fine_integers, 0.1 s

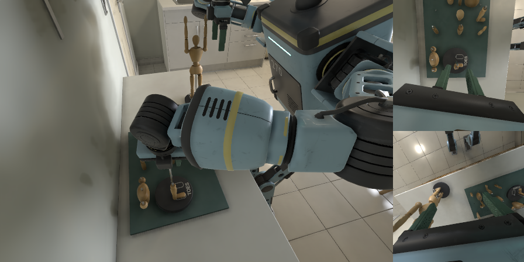R 348 -111 371, 0 0 -100, 0 100 0, 110. L 561 313 215, -2 -31 -95, -100 8 0, 36. Base. Camera 530 634 629, -9 -72 -69, -99 13 0
34842,-11067,37138,4,31413,-5,11000,56145,31299,21529,19663,-21292,3121,3641,0,0,0

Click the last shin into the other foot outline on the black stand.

34865,-11057,37135,3,31412,-3,11000,55316,28095,23067,20783,-21737,1925,3641,-1,6,0
